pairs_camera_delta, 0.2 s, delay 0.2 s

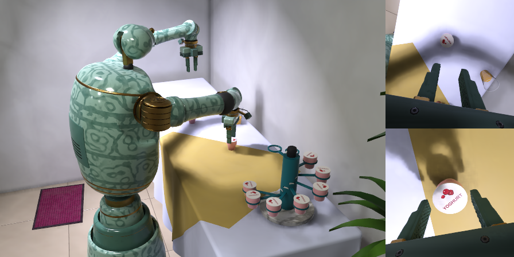R 185 44 1932, 2 90 43, -36 40 -84, 63. L -5 -314 2126, 3 91 42, 90 -21 39, 30. Base. Camera 928, -2 -90 -43

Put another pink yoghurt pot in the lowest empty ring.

R: position x=+0 y=+12 z=+5 grip=-6 | L: position x=+0 y=+0 z=+0 | base forward=+0 left=+0 turn_left=+0.0
